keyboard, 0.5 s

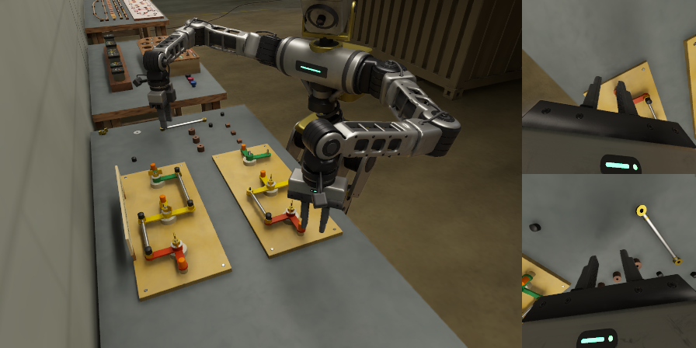R -336 558 1115, 1 100 0, 12 0 99, 40. L 108 530 563, -1 100 0, -94 0 34, 28. Base. Camera 1496, -1 58 82, 100 1 0

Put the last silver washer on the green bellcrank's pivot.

R> a104 f35 w46
